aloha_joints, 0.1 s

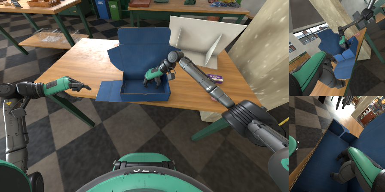R joints 55 26 -47 84 72 -77 -43, 529 -44 819, 0 -4 -100, 14 99 -4, 28, tips 15 17 124, 15 76 126, 6 43 74, -10 40 66, -22 39 60. L joints 6 24 30 107 -87 91 117, 428 297 886, 25 -47 -84, -41 74 -54, 44, tips 15 -3 125, 15 -82 125, 6 -44 74, -10 -40 66, -21 -39 60. Torso joints 223. Base. Head 0 46. Camera 140 -1 1263, 58 0 -81, 0 -100 0
[0.099, 0.424, 0.524, 1.870, -1.522, 1.594, 2.041, 0.46, 0.015, -0.003, 0.125, 0.015, -0.082, 0.125, 0.006, -0.044, 0.074, -0.010, -0.040, 0.066, -0.021, -0.039, 0.060, 0.964, 0.447, -0.824, 1.469, 1.257, -1.338, -0.756, 0.29, 0.015, 0.017, 0.124, 0.015, 0.076, 0.126, 0.006, 0.043, 0.074, -0.010, 0.040, 0.066, -0.022, 0.039, 0.060, 0.223, 0.000, 0.000, 0.000, -0.001, 0.801]

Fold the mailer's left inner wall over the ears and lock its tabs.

[0.119, 0.425, 0.506, 1.760, -1.499, 1.605, 1.944, 0.38, 0.015, -0.011, 0.124, 0.015, -0.077, 0.125, 0.006, -0.043, 0.074, -0.010, -0.040, 0.066, -0.021, -0.039, 0.060, 0.966, 0.434, -0.844, 1.443, 1.237, -1.340, -0.757, 0.35, 0.015, 0.017, 0.124, 0.014, 0.089, 0.126, 0.006, 0.044, 0.074, -0.010, 0.041, 0.066, -0.022, 0.039, 0.059, 0.222, 0.000, 0.000, 0.000, -0.001, 0.801]
